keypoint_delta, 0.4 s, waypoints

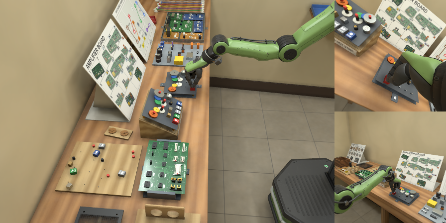R 96 846 1196, -1 100 -5, -99 -1 13, 0, tips 14 42 124, 17 51 125, 6 45 63, -10 42 56. Base. Camera 894, -1 64 77, 100 2 0

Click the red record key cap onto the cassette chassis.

R500487502502499499502500499t503510496i502488495m500499500r500500500 B500500500
